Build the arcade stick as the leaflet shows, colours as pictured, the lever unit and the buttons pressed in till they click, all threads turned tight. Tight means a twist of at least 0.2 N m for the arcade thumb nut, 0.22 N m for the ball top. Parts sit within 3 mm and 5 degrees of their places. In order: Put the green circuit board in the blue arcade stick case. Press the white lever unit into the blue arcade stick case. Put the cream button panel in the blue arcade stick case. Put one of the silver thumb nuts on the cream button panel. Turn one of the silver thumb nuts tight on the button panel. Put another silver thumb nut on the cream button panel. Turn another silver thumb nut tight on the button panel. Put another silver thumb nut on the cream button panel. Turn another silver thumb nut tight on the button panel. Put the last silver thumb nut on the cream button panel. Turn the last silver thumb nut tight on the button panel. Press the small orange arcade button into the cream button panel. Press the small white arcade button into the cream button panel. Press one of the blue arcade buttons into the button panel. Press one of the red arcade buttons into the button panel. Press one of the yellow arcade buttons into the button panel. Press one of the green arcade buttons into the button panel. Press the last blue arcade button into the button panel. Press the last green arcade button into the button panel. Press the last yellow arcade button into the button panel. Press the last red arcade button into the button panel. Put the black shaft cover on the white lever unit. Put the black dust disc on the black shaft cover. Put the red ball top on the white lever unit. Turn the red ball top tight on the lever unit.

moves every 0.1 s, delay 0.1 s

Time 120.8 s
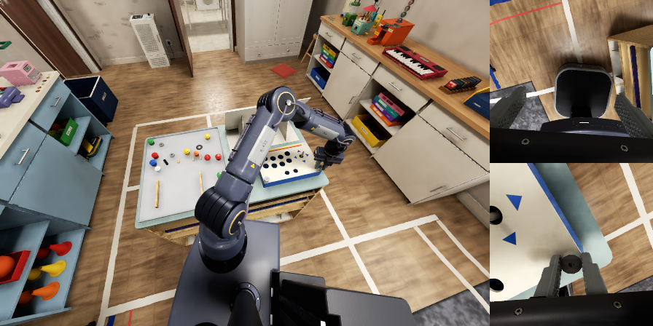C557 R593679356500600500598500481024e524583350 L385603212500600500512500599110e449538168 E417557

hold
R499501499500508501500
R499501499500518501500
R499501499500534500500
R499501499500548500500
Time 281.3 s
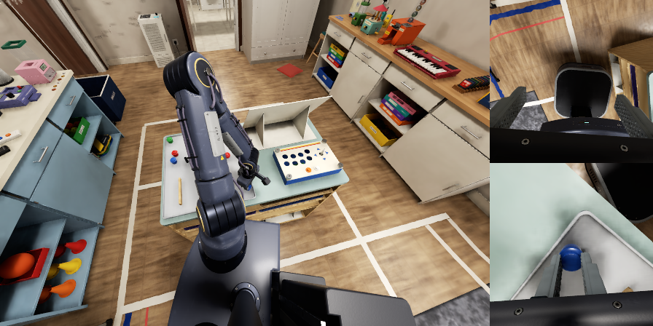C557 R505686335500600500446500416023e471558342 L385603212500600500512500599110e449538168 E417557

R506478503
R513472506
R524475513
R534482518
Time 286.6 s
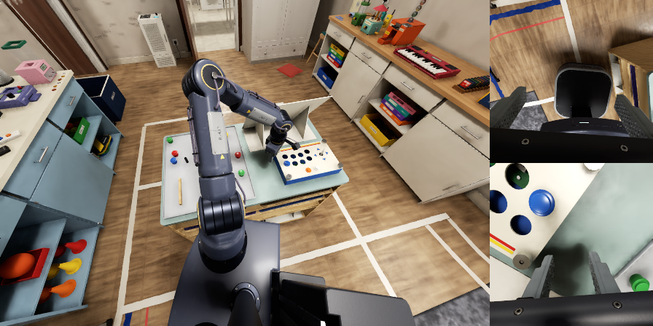C557 R533672367500600500444500417042e476566350 L385603212500600500512500599110e449538168 E417557

R443500507500502500500
R442501508
R443501508500502500500e467495481
R444501508e467498481
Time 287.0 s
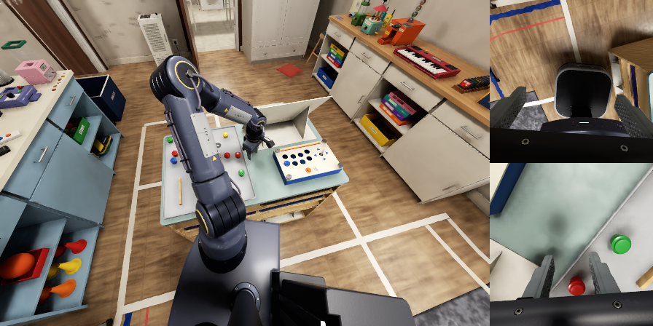C557 R509672371501600500442500419042e462560341 L385603212500600500512500599110e449538168 E417557

R443501508500502501500e468500481
R443501508e469502481
R442500508500502501500
R442500508
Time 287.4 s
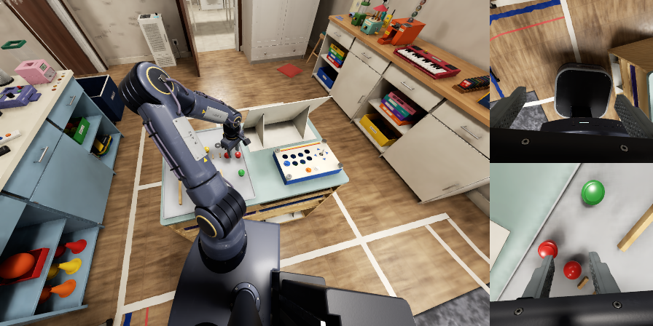C557 R485673375500600500440500420042e448560333 L385603212500600500512500599110e449538168 E417557

R442501508500502500500
R444501508
R444501508500502501500
R444500508
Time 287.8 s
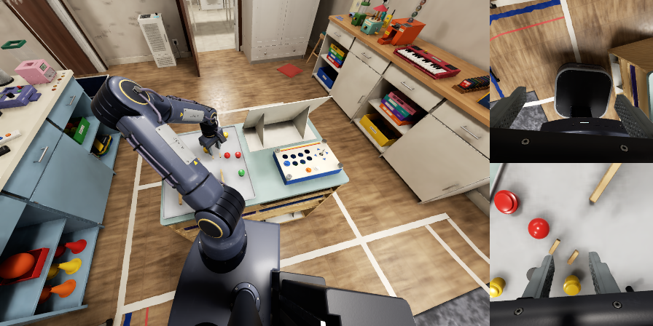C557 R461673378501600500438500422042e436563325 L385603212500600500512500599110e450538168 E417557

R442500508500502501500
R443500508e475518485
R443501508501502500500
R444501508
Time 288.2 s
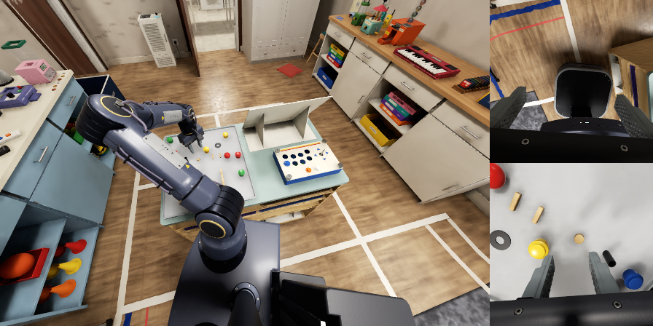C557 R437674382500600500436500423042e426569319 L385603212500600500512500599110e450538168 E417557

R443501508500502501500
R447500507
R450500507500501501500
R464500505500501500500
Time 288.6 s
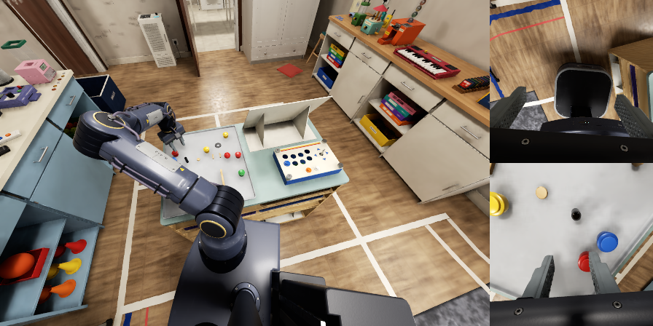C557 R414674385500600500434500425042e419578316 L385603212500600500512500599110e450538168 E417557

R477500503
R490499501
R498499500
hold
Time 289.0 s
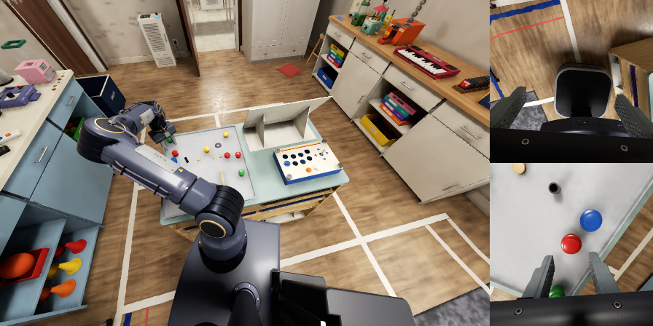C557 R405674387500600499433500426042e416582317 L385603212500600500512500599110e450538168 E417557

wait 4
R502499500
hold
hold
hold
